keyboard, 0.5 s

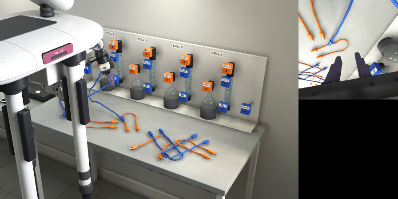R -190 812 1846, 32 95 1, -5 1 100, 32. Base. Camera 999, 0 44 90, 100 -1 0

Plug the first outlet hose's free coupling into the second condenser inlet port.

> d31 f44 s53 i1 e20 j6
